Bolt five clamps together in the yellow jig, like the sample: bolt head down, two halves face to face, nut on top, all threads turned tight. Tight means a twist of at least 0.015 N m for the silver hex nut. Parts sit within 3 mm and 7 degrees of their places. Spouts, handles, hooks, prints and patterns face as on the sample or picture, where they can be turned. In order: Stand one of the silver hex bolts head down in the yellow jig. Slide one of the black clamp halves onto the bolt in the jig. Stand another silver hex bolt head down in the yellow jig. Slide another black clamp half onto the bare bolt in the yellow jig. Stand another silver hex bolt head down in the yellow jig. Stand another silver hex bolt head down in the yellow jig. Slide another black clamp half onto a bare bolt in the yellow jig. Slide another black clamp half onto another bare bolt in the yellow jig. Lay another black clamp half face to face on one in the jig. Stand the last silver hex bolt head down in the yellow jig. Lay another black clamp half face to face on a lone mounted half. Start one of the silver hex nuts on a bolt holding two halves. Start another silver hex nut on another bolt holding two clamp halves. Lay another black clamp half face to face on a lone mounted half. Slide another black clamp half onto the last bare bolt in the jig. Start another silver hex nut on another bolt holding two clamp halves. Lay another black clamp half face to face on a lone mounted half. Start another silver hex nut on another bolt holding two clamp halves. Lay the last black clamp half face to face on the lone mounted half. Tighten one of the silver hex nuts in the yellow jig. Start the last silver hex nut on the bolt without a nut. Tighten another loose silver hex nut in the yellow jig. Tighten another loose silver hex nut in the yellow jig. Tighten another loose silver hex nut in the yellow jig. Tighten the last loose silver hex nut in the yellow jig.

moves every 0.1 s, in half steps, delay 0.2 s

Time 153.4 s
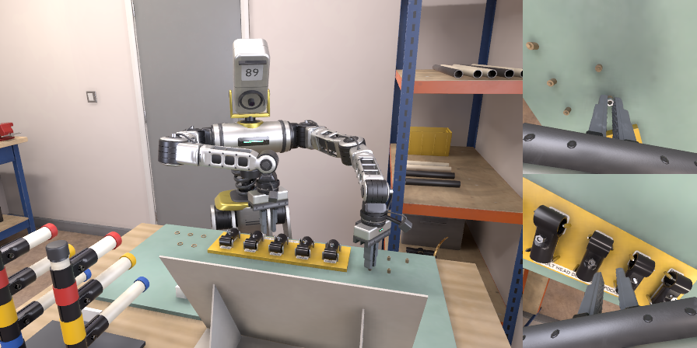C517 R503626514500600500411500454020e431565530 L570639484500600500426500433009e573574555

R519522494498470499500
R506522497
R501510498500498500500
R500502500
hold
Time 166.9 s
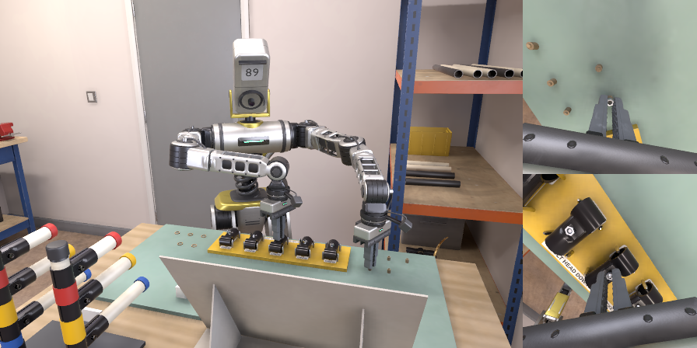C517 R509631512500600500433500426009e439569530 L570639484500600500426500433009e573574555

R500500500500594500500
R500500500500612500500
R500500500500612500500
R500500500500612500500
R500500500500614500500e499488502
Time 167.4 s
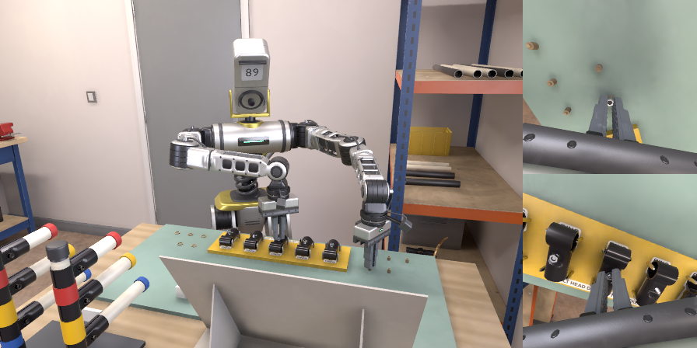C517 R509631512500600500401500484009e439568530 L570639484500600500426500433009e573574555

R500500500500614500500
R499500502500614500500
R499500502500614500500
R500500500501612498500
R500500500501612498500
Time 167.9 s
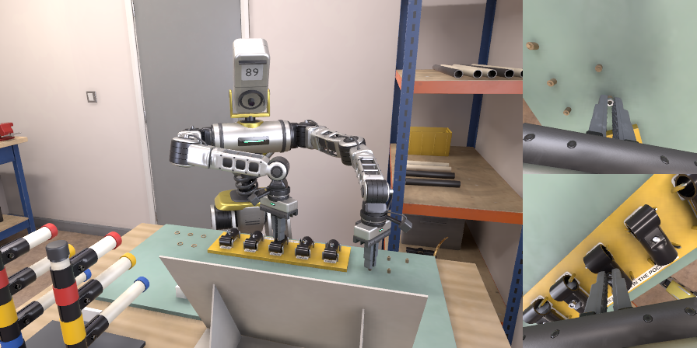C517 R509631512500600500438500578009e440566530 L570639484500600500426500433009e573574555

R500500500500614500500
R500500500500614500500e504488502
R500500500500614500500
R500500500500614500500
R500500500500614500500
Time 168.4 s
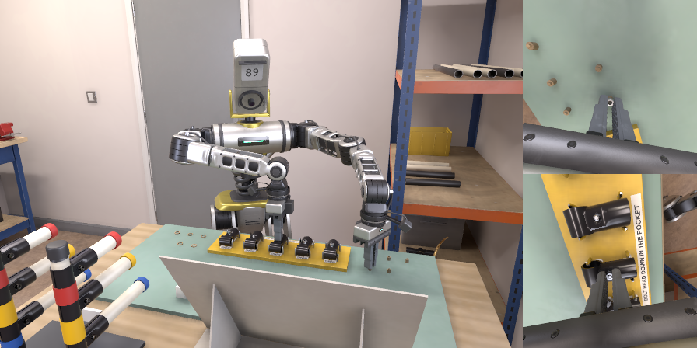C517 R509631512500600500538500593009e440564530 L570639484500600500426500433009e573574555

R500500500500612500500e504488502
R500500500500612500500
R500500500500614500500
R500500500500614500500
R500500500500614500500e504482505
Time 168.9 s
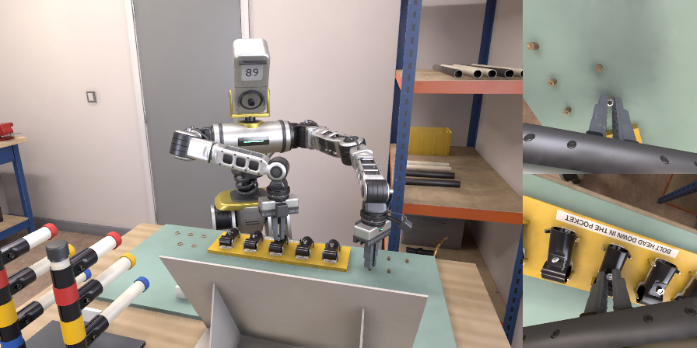C517 R509631512500600500599500512009e440561531 L570639484500600500426500433009e573574555

R500500500500614500500
R500500500500612500500
R500500500500612500500
R500500500500614500500
R500500500500606500510
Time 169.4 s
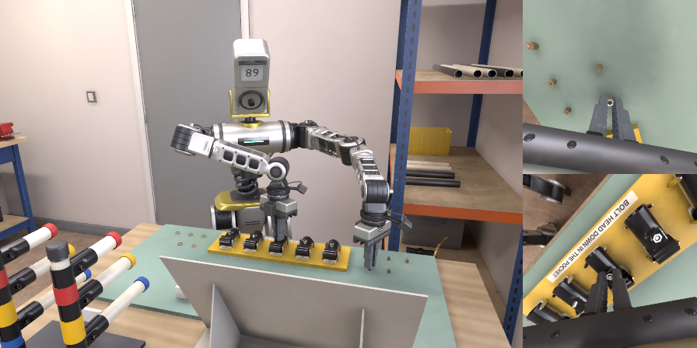C517 R509631512500600500559500419009e442557532 L570639484500600500426500433009e573575555

R500500500500566500508
R500500500500524500500
hold
R500500500
hold
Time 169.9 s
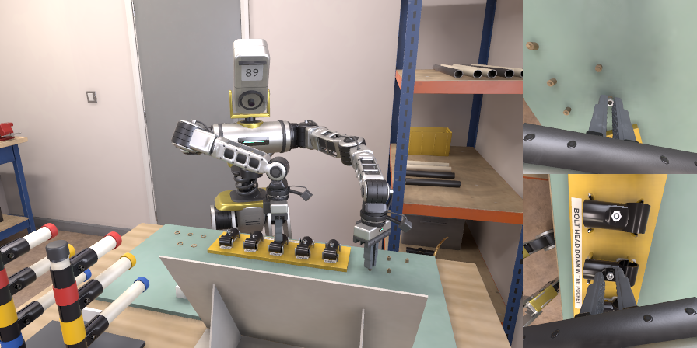C517 R509631512500600500501500400017e443555532 L570639484500600500426500433009e573574555

hold
R500498500500450500500
R500494500500400500500
R498496499500382500500
R500498500500380500500
R500500500500380500500
R500500500500380500500
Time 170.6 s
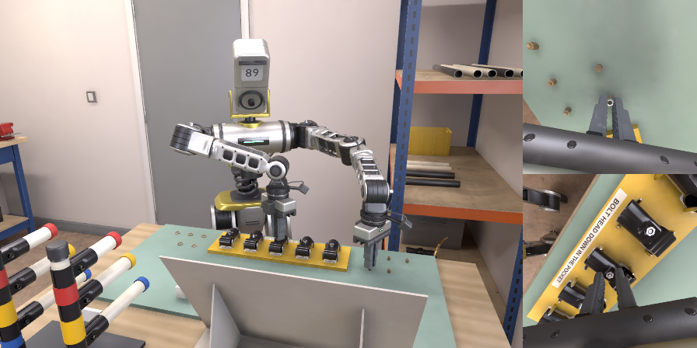C517 R509630512500600500565500424017e441557532 L570639484500600500426500433009e573574555

R500500500500380500500
R500500500500380500500e498506499
R500500500500382500500
R500500500498382499500
R500500500500380500500
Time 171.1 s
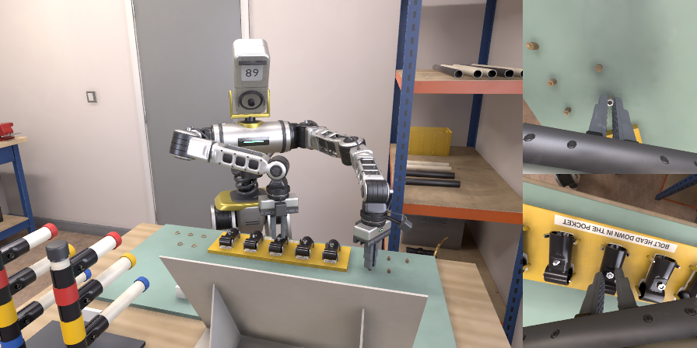C517 R509630512500600500597500526017e440561531 L570639484500600500426500433009e573575555

R500500500500380500500
R500500500500380500500
R500500500500380500500
R500500500500380500500
R500500500500380500500
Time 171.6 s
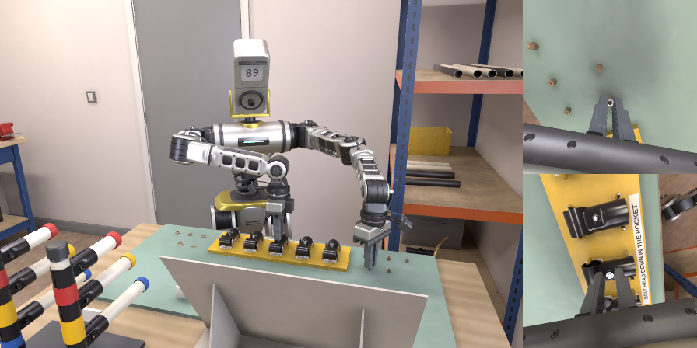C517 R509630512500600500519500598017e440564530 L570639484500600500426500433009e573575555

R500502500500380500500
R500500500500382500500e500500500
R500500500500382500500
R500500500500380500500
R500500500500380500500
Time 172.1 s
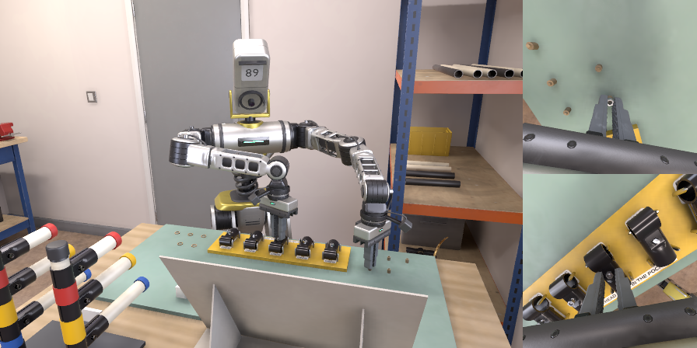C517 R509630512500600500420500560017e439566530 L570639484500600500426500433009e573575555

R500500500500380500492
R500500500500380500500
R500500500500380500500
R500500500500380500500
R500500500500388500500
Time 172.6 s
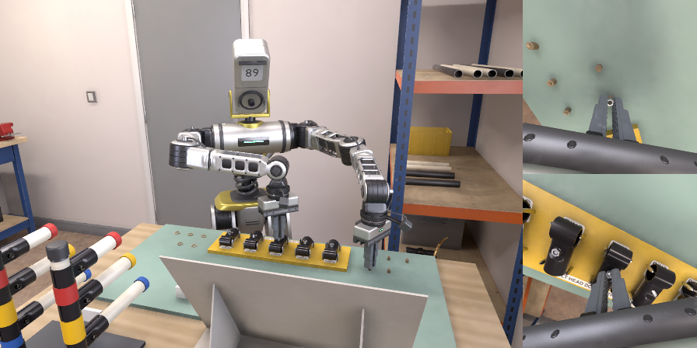C517 R509630512500600500411500454008e439568530 L570639484500600500426500433009e573575555

R500500500500430500500
hold
hold
hold
R500504500
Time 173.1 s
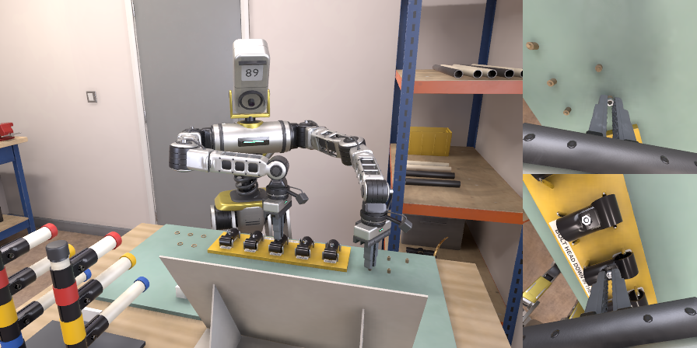C517 R509630512500600500457500410008e439569530 L570639484500600500426500433009e573575555

R500508500500508500500
R500506500500550500500
R500504500500594500500e504490500
R500504500500616500500
R500506500502620501500
R500504500502620501500
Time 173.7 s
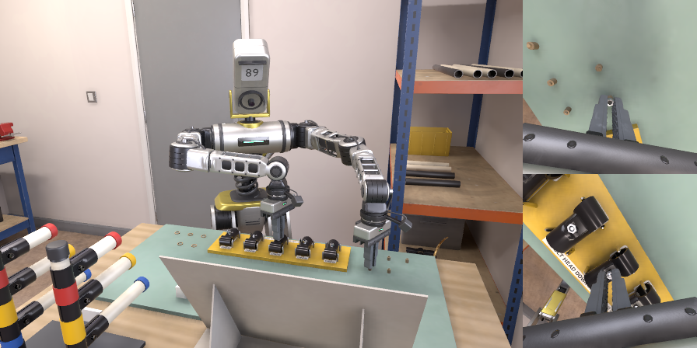C517 R509630512500600500428500430008e439569530 L570639484500600500426500433009e573574555

R500504500500622500500
R500506500500622500500
R500506500500620500500
R500506500500620500500
R500506500500622500500
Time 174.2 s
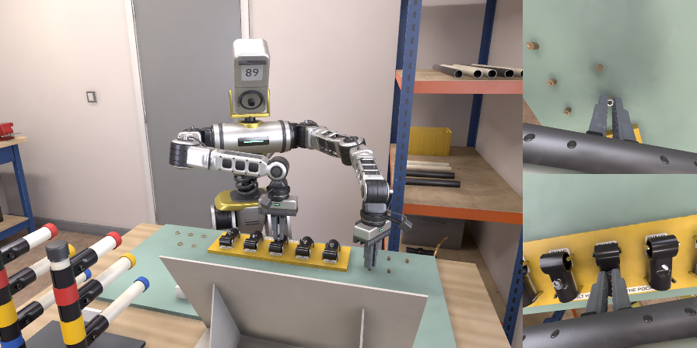C517 R509631512500600500406500534008e439567530 L570639484500600500426500433009e573574555

R499504502502622501500e499490502
R500504500502620501500
R500506500500620500500
R500506500500622500500
R497504501500622500500
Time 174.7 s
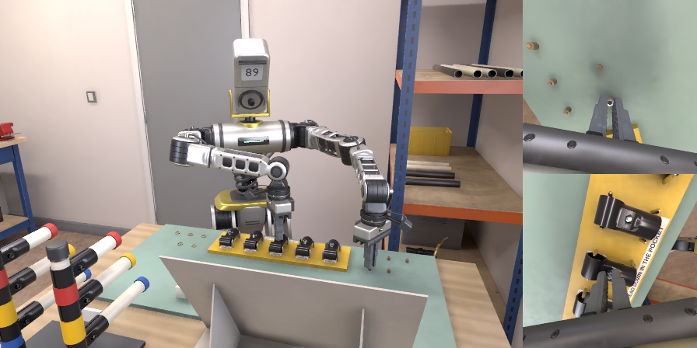C517 R509631512500600500489500599008e440565530 L570639484500600500426500433009e573574555

R499504502500620500500
R500506500500620500500e505484503
R500506500502622501500
R500506500502622501500
R500506500500620500500
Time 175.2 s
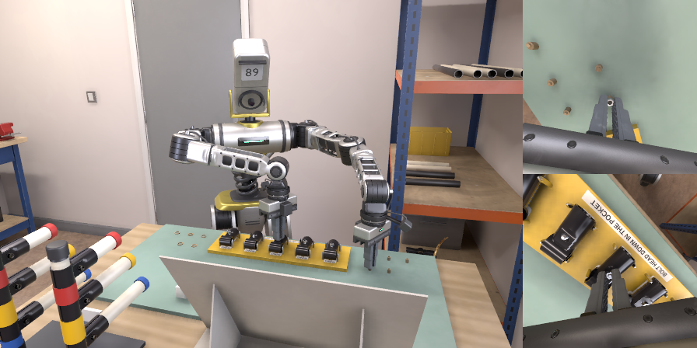C517 R509631512500600500585500553008e440563530 L570639484500600500426500433009e573574555

R499506502500620500500
R499506502500622500500
R500506500502622501500
R500506500502620501500
R500506500500620500500
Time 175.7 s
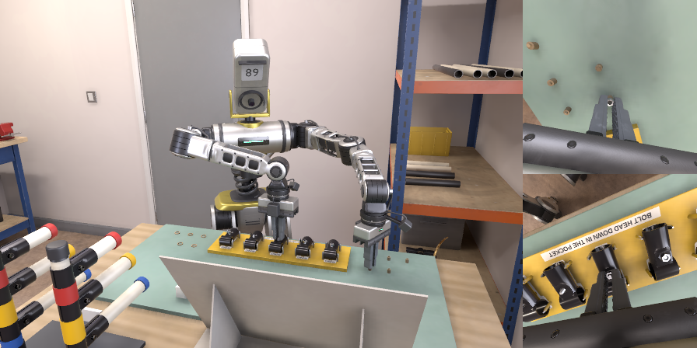C517 R509631512500600500584499446008e441559531 L570639484500600500426500433009e573574555

R500506500500614500500
R500506500500572500500
R500506500500526500500
hold
hold
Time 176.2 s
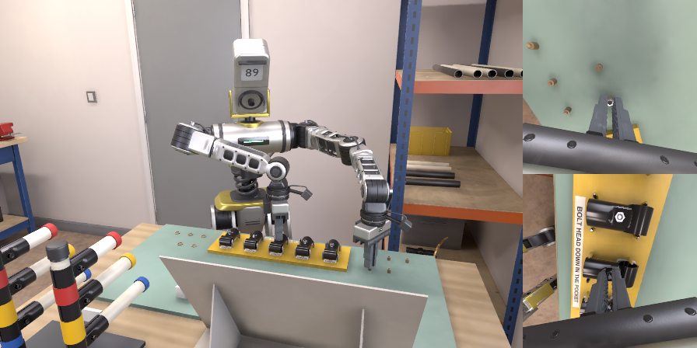C517 R509631512500600500504500400008e442556532 L570639484500600500426500433009e573574555

R500500500
R500496500502492501500
R500496500500452500500
R500498500500406500500
R498500499500384500500
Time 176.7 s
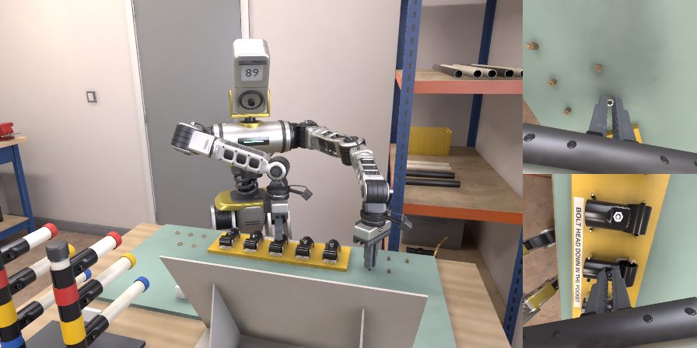C517 R509630512500600500509500400008e442556532 L570639484500600500426500433009e573574555

R500500500500382500500
R500500500500380500500e501506498
R500500500500380500500
R500500500498380499500
R500500500500380500500
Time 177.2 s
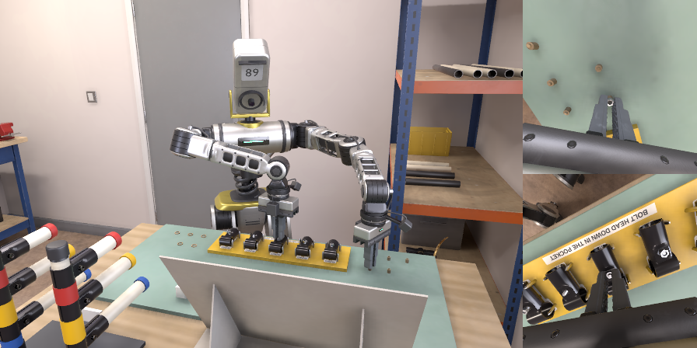C517 R509630512500600500592500460008e441559531 L570639484500600500426500433009e573574555

R500500500500380500500
R500502500500382500500
R500500500500382500500
R500500500500380500500
R500500500500380500500
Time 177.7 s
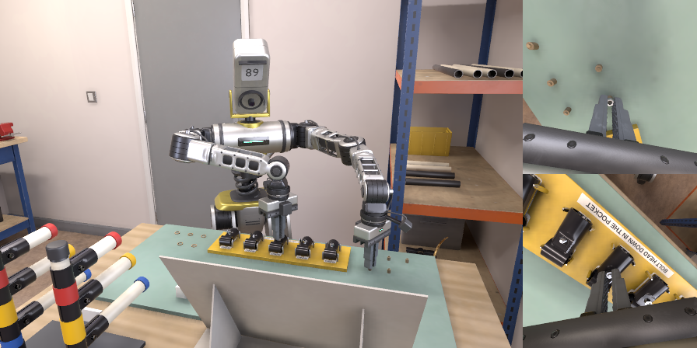C517 R509630512500600500576500565008e440563530 L570639484500600500426500433009e573574555

R500500500500380500500
R500500500500380500500
R500500500500380500500
R500500500500380500500
R500500500500380500500e500500500
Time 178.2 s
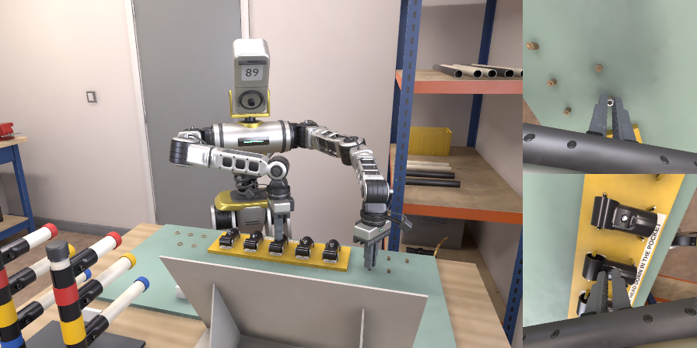C517 R509630512500600500474500597008e439566530 L570639484500600500426500433009e573574555

R499502502500380500500
R502500501500380500500
R500500500500382500500
R500500500500382500500
R500500500500380500500
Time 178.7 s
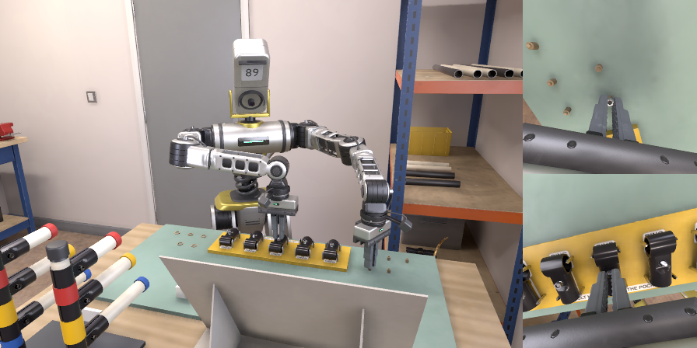C517 R509630512500600500402500519008e439567530 L570639484500600500426500433009e573574555

R500500500500380500500
R500500500500380500500
R500500500500388500500
R500500500500430500500
hold
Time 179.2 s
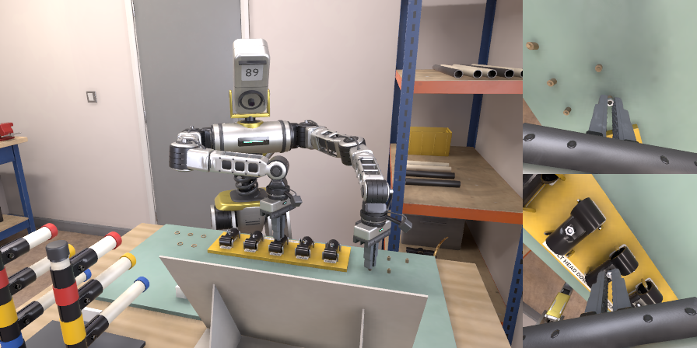C517 R509630512500600500440500420008e439569530 L570639484500600500426500433009e573574555

hold
R500500500499500502500
hold
R500502500500500500500
R500506500
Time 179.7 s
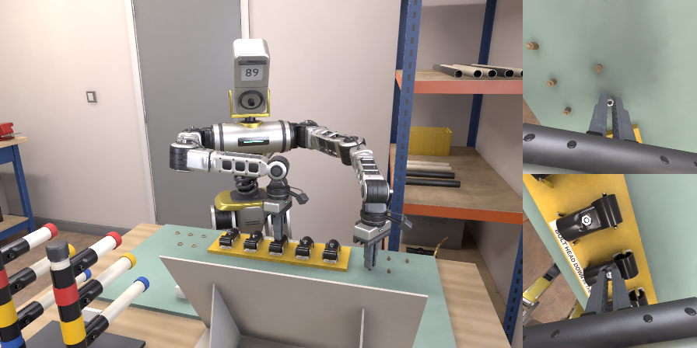C517 R509630512500600500458500409008e439570530 L570639484500600500426500433009e573574555

R500508500500508500500
R500506500500550500500
R500504500500594500500
R500504500500616500500e502490501
R500504500500620500500
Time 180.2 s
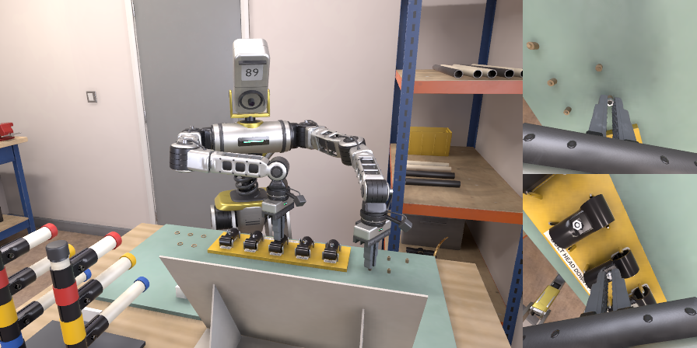C517 R509631512500600500436500423008e439570530 L570639484500600500426500433009e573574555

R500504500500622500500
R500504500500622500500
R500506500500620500500
R500506500500620500500
R500504500501622498500
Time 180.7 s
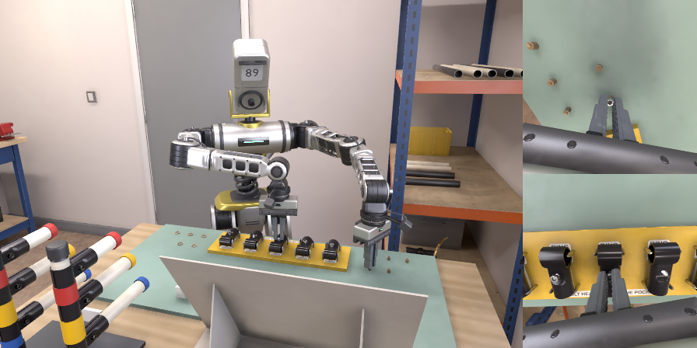C517 R509631512500600500403500523008e439568530 L570639484500600500426500433009e573575555

R500504500501622498500
R498504499502620501500e502492501
R499506502502620501500
R499506502500622500500
R500504500500622500500
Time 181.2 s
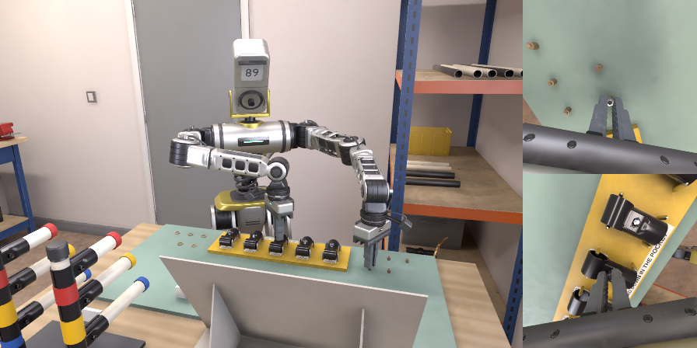C517 R509631512500600500478500598008e439567530 L570639484500600500426500433009e573574555

R500504500500620500500
R500504500500620500500e504488502
R499504502502622501500
R499504502502622501500
R500506500500620500500
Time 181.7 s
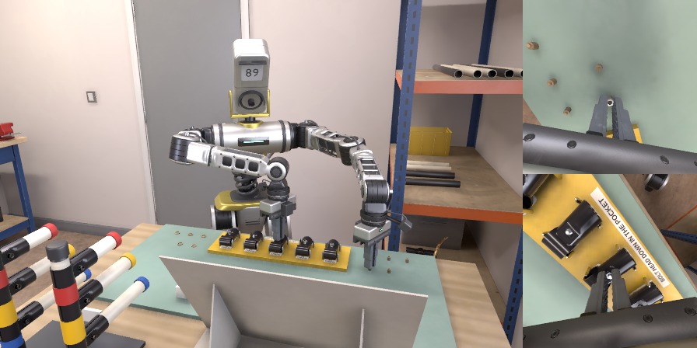C517 R509631512500600500578500562008e440564530 L570639484500600500426500433009e573575555

R500506500500620500500
R500506500500622500500
R500506500500622500500
R501506503502620501500e507484504
R501506503502620501500
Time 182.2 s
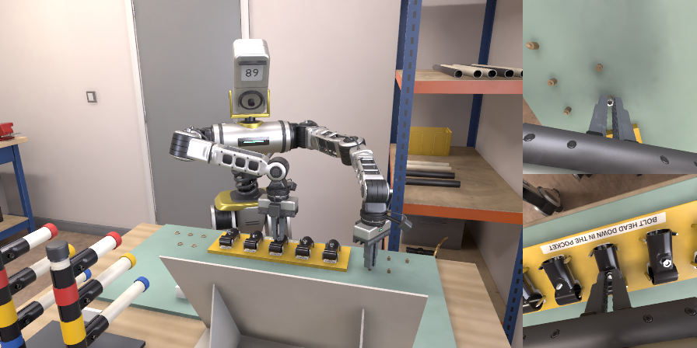C517 R509631512500600499590500456008e440562531 L570639484500600500426500433009e573575555

R503506504500622500500
R503506504501614498500
R501506503501570498500
R502506501500526500500
hold
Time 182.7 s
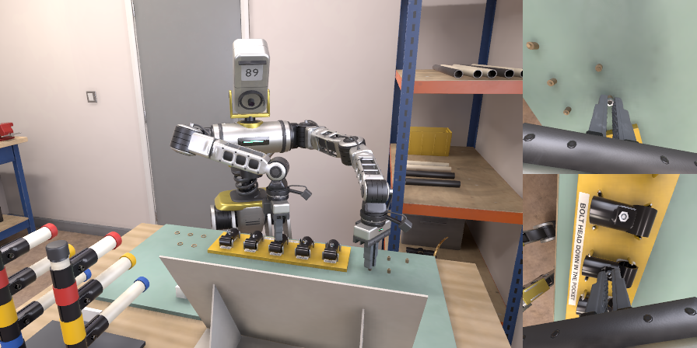C517 R508631512500600500507500400008e442557532 L570639484500600500426500433009e573574555

hold
R501500503
R501496503503492499506
R502496501503454499500
R501498498500412500500
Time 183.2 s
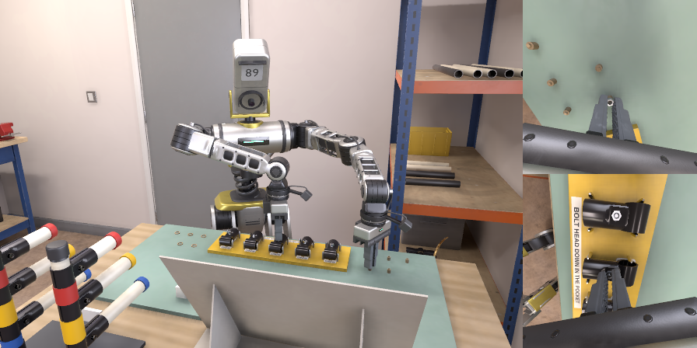C517 R509631512500600500503500400009e442557532 L570639484500600500426500433009e573575555

R501500498498392499500
R499500497500386500500
R501500498500386500500
R502500496500388500500
R501500498500388500500
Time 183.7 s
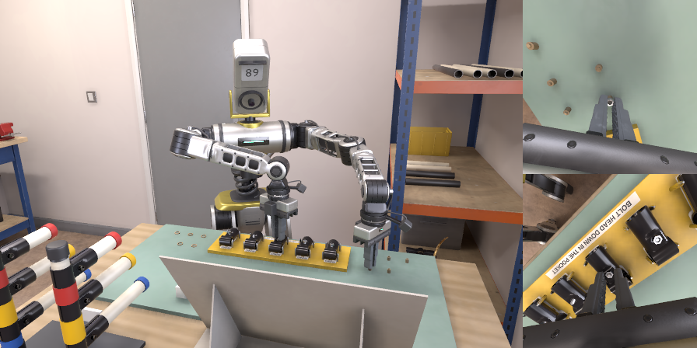C517 R509630512500600500578500437014e441560531 L570639484500600500426500433009e573574555

R499502497500394500500
R499502497500434500500
R500506500500476500500
hold
R500504500
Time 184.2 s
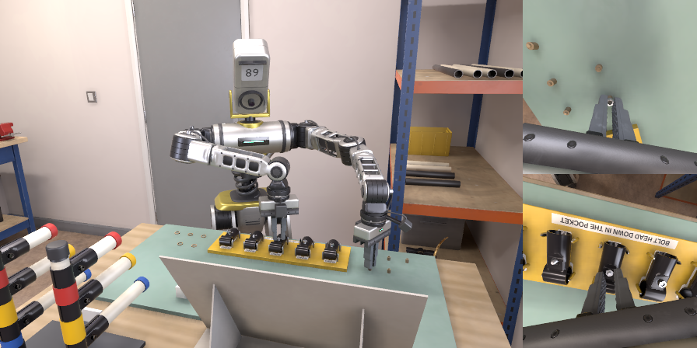C517 R509631511500600500599500514014e441563530 L570639484500600500426500433009e573574555

hold
R500502500
hold
hold
R500500500500500500486
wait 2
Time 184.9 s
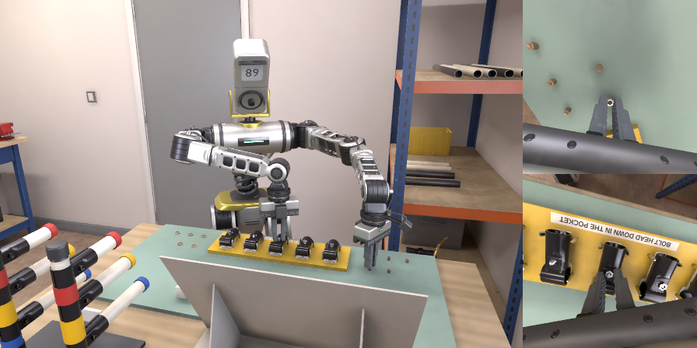C517 R509631511500600500599500514014e441564530 L570639484500600500426500433009e573574555

hold
R499500502500526500500
R497500501500570500500
R497500501500596500500e501484503
R497500501500596500500
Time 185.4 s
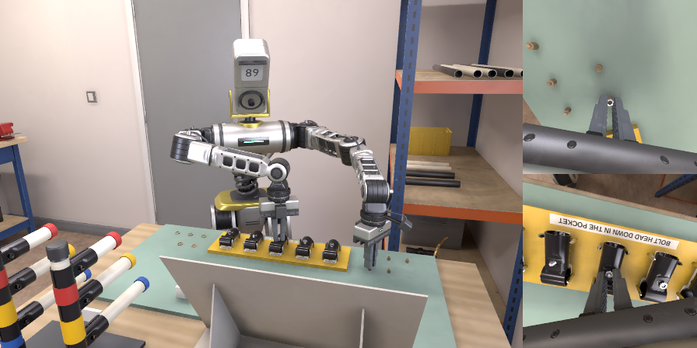C517 R509631511500600500600500507010e440563530 L570639484500600500426500433009e573574555

R497500501500576500500
R499500502500548500500
R500500500500524500500
R500500500
R500500500500502500500
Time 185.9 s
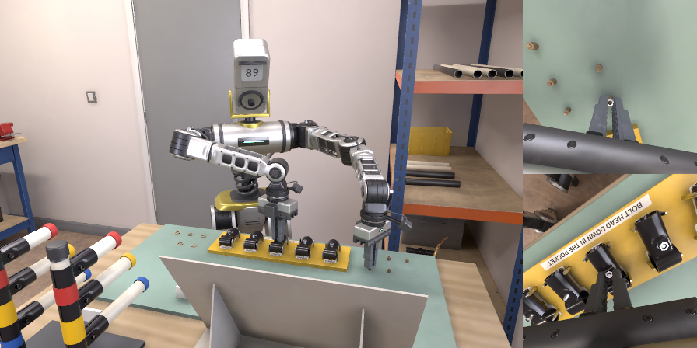C517 R508631511500600500579500439009e440561531 L570639484500600500426500433009e573575555

hold
hold
R500500500500500500510
R500500500500500500505
hold
hold
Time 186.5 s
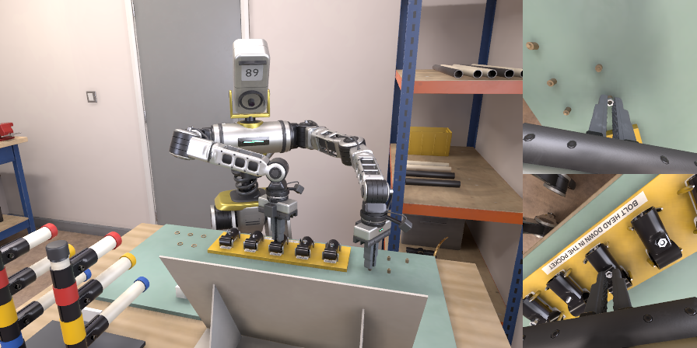C517 R508631511500600500577500436017e440560531 L570639484500600500426500433009e573574555

hold
hold
R500496500
R500492500500492500500
R501494498500452500500
R503498499500412500500
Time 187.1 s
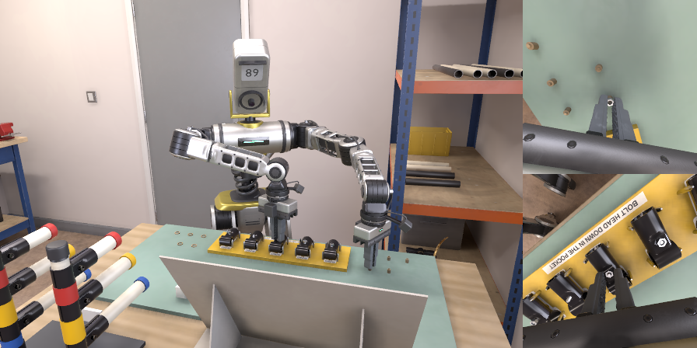C517 R508631511500600500577500436014e440560531 L570639484500600500426500433009e573574555

R503500499500394500500
R503500499500396500500
R503502499500434500500
R500506500500476500500
R500506500
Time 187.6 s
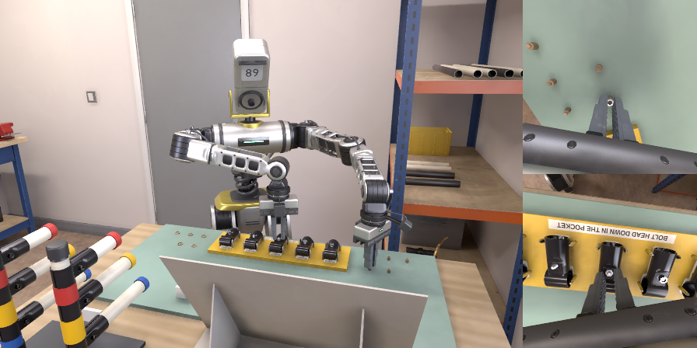C517 R509630511500600500600500510014e440563530 L570639484500600500426500433009e573574555

R500504500
R500502500
hold
hold
R500500500500500500486
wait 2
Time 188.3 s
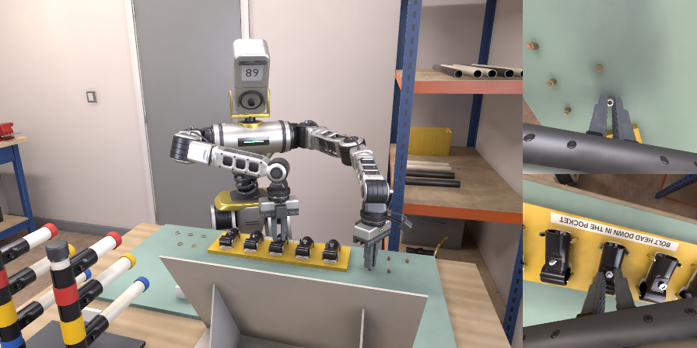C517 R509631511500600500599500514014e440563530 L570639484500600500426500433009e573574555

hold
R500500500500526500500
R497500501500570500500
R497500501500596500500
R497500501500596500500
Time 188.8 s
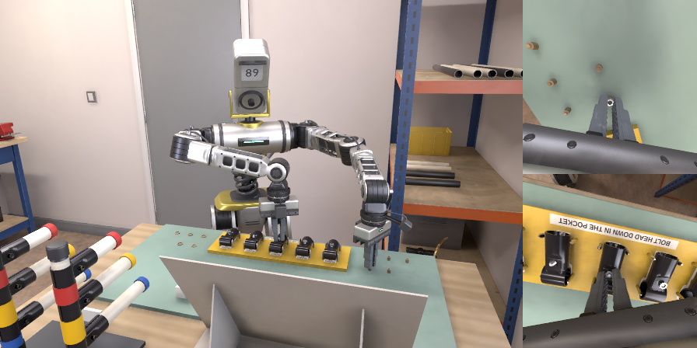C517 R509631511500600500600500507009e440563530 L570639484500600500426500433009e573574555

R497500501500576500500
R499500502500550500500
R500500500502526501500
hold
R500500500500502500500
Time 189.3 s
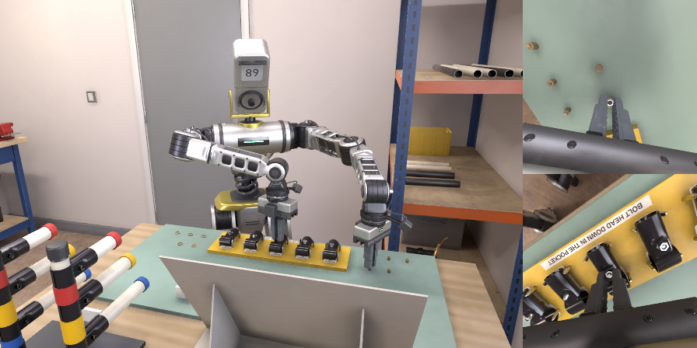C517 R508631511500600500579499439009e440561531 L570639484500600500426500433009e573575555

hold
hold
R500500500500502500510
R500500500500502500505
R500500500500500500500
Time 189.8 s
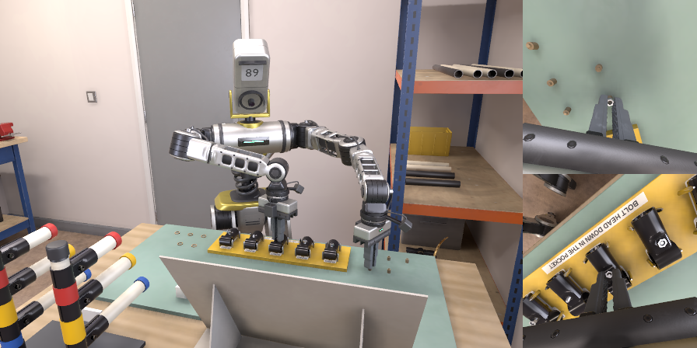C517 R508631511500600500577500436009e440561531 L570639484500600500426500433009e573574555

hold
hold
hold
R498486499 L500486500
R491474500 L495468502
R464472494e467476502 L474448511500496500500
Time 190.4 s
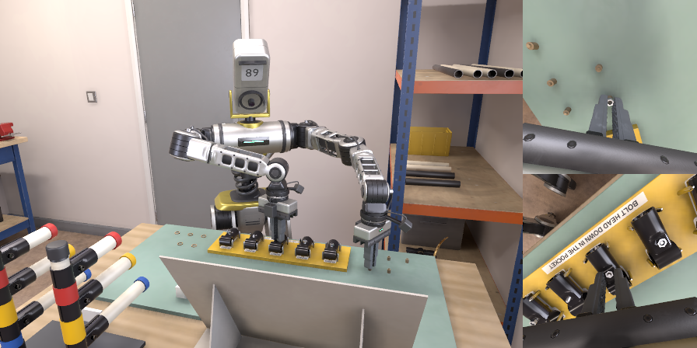C517 R508631511500600500577500436014e440561531 L570639484500600500426500433009e573574555

R436478488 L449440522500490500500
R416486484 L420452534500480500500
R408494484 L396472544500472500500e512460511
R407500483 L387488548502464501500
R407500483 L384496551502456501500
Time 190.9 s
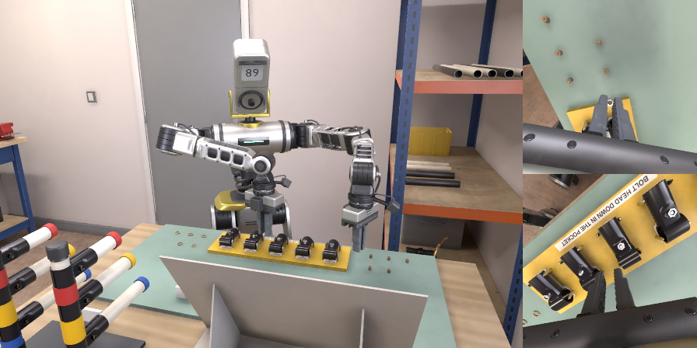C517 R496625509500600500577500436014e428557531 L560627488500600500431500427009e577566558

R407500483 L384500551502448501500
R407500483 L385500549500442500500e467480489
R407502483 L385500549499442502500e458480484
R407500483 L385500549500446500500e451482485
R407500483 L385500549502454501500e442486482
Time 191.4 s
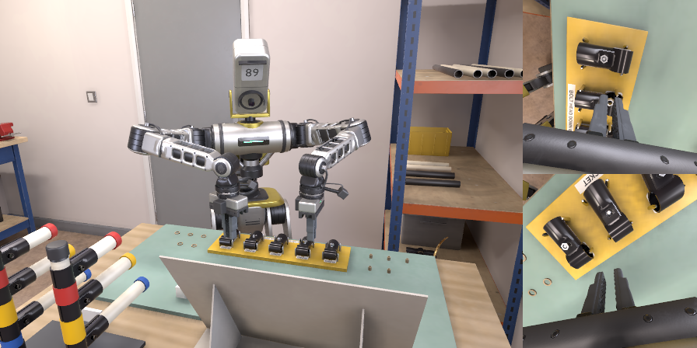C517 R470625505501600500577500436014e406557536 L528626501500600500468500405009e573559557

R407500483 L386500550502460501500e436486483
R408500484 L394500545499470502500
R415500485 L409504537499478502500
R436500488 L441512525500488500500
R459500491 L473520512500494500500
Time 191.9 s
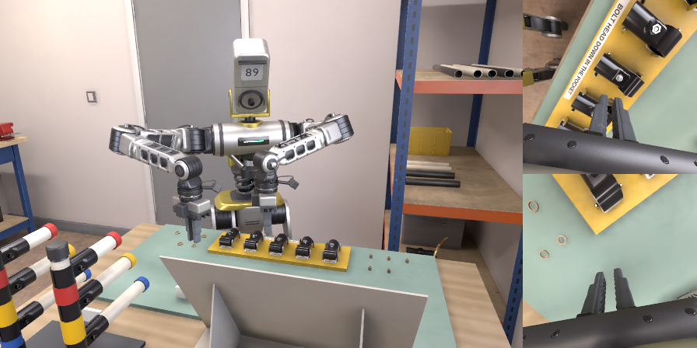C517 R445625500501600500577500436014e389559545 L498626515500600500507500400009e557555552

R481500497 L493514505
hold
R500500500 L501500498
hold
hold
